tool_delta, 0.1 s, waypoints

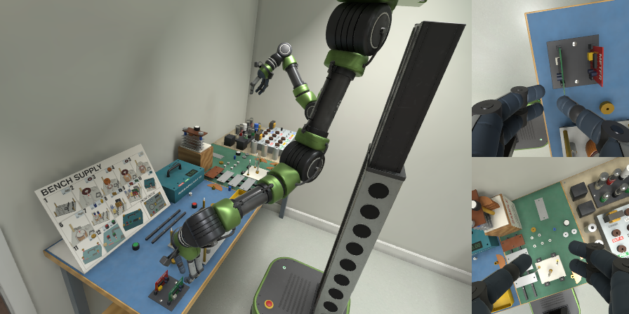R 133 313 1384, -31 93 20, 67 6 74, 42, tips 0 -30 145, 12 29 147, -12 29 146. L -86 658 516, 0 100 0, -77 0 64, 14, tips 0 16 145, 12 -15 147, -12 -15 147. Base. Camera 1556, 4 46 89, 100 -9 0

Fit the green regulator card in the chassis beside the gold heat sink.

R500501500500500500499t500500500i500500500m500500500 L530515500500501469499t500500500i500499500m500500500 B500500500
